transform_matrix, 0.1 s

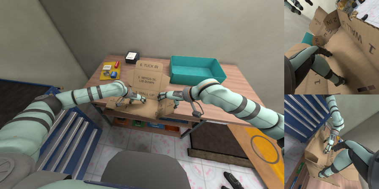R 408 -86 948, 10 12 -99, 36 92 15, 80, tips 13 -5 104, 18 85 105, 3 90 105. L 483 87 813, 17 0 -98, -14 99 -3, 81, tips 14 9 102, 17 -82 106, 3 -90 105. Base. Head 6 46. Camera 131 8 1369, 60 8 -79, 11 -99 -1
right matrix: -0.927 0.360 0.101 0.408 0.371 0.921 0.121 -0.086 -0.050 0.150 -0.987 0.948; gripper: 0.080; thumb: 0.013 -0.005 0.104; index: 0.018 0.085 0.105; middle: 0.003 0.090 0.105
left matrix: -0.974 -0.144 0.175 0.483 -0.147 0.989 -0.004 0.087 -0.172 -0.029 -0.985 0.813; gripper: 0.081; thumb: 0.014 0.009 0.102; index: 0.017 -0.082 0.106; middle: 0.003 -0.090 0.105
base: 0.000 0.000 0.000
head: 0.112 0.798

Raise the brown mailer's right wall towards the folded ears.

right matrix: -0.818 0.572 0.056 0.409 0.574 0.818 0.026 -0.074 -0.031 0.053 -0.998 0.950; gripper: 0.081; thumb: 0.013 -0.011 0.103; index: 0.018 0.090 0.103; middle: 0.003 0.090 0.106
left matrix: -0.974 -0.145 0.172 0.482 -0.146 0.989 0.008 0.088 -0.172 -0.018 -0.985 0.804; gripper: 0.067; thumb: 0.017 0.007 0.103; index: 0.019 -0.074 0.107; middle: 0.004 -0.089 0.106
